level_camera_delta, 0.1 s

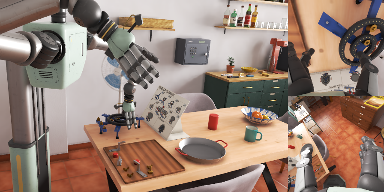R 32 148 761, 80 60 1, -13 19 -97, 126, tips 0 -75 145, 23 74 147, 0 74 147, -23 74 147. L -73 671 1622, -5 98 18, -40 -19 90, 117, tips 0 69 145, 23 -103 129, 0 -66 147, -23 -103 129. Base. Camera 789, 2 29 96, 100 -6 0

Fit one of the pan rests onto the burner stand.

R500500499500500500500 L494498468500518496483t500491500i500500500m500510500r500501500 B500500500
